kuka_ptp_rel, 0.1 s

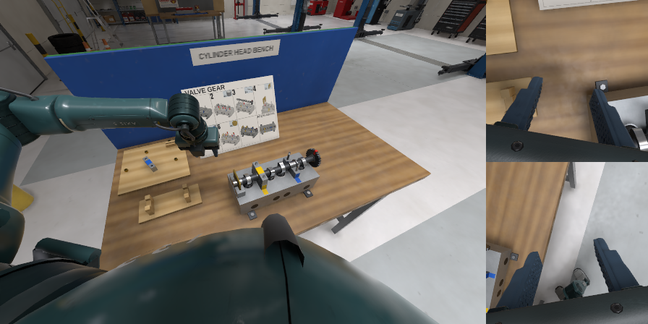R joints 76 80 -39 117 -93 116 62, 376 -418 389, 28 -15 -95, -51 -86 -1, 58. L joints 89 52 -97 120 -114 80 83, 456 200 182, 34 6 -94, 20 -98 1, 54. Torso joints 461. Base. Head 10 49. Camera 106 14 566, 65 12 -75, 18 -98 0

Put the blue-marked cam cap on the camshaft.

L: PTP_REL {A1 -0.22, A2 4.41, A3 0.16, A4 -0.66, A5 0.92, A6 -2.82, A7 -8.36}
L: GRIP(89.0)
